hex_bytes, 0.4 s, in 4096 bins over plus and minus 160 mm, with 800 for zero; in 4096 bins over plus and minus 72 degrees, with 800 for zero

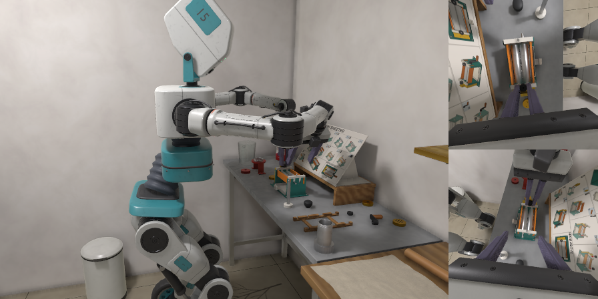R 300 362 1260, -14 83 54, 97 0 25, 82. L 271 424 1431, 0 100 0, -96 0 -29, 19. Base. Camera 536, 0 24 97, 100 1 0

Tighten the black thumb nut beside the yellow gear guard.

8008008008008008005B7800800800804804D03FFF800800800
